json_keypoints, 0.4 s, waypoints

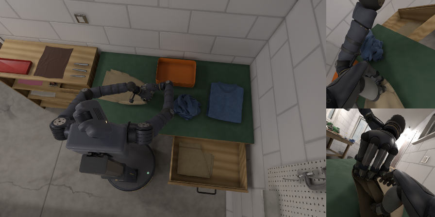R 515 -155 863, -18 56 -80, 3 82 57, 65, tips 15 6 124, 21 85 125, 4 87 125, -13 88 122, -28 92 108. L 436 -181 899, -1 1 -100, 7 100 0, 0, tips 14 -32 123, 21 -46 124, 4 -46 124, -13 -47 122, -28 -49 109. Base. Camera -186 -345 2361, 36 2 -93, 6 -100 0
{"right": {"points": [537.5, -222.8, 959.1, 514.3, -189.9, 838.3, 516.5, -120.2, 886.8], "thumb": [15.4, 6.4, 124.1], "index": [21.0, 85.5, 125.1], "middle": [3.6, 87.0, 124.9], "ring": [-12.8, 88.1, 121.5], "little": [-27.7, 91.9, 108.2]}, "left": {"points": [436.4, -181.9, 1019.1, 436.5, -171.3, 899.2, 435.1, -191.2, 899.1], "thumb": [13.9, -31.7, 123.1], "index": [20.8, -45.7, 124.0], "middle": [3.8, -45.6, 124.5], "ring": [-12.9, -47.3, 122.2], "little": [-27.8, -49.3, 108.7]}, "base": [0.0, 0.0, 0.000]}

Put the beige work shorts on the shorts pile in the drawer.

{"right": {"points": [549.6, -223.5, 966.0, 527.8, -184.4, 849.3, 530.0, -127.0, 889.0], "thumb": [14.5, 14.3, 124.2], "index": [21.0, 76.9, 125.1], "middle": [3.7, 79.0, 124.9], "ring": [-12.7, 80.0, 121.5], "little": [-27.5, 79.1, 109.0]}, "left": {"points": [436.3, -182.0, 1019.4, 436.3, -171.4, 899.5, 434.9, -191.4, 899.4], "thumb": [20.8, -72.5, 102.0], "index": [17.6, -24.0, 111.5], "middle": [5.5, -35.0, 118.1], "ring": [-12.8, -48.0, 121.6], "little": [-27.7, -49.2, 108.7]}}
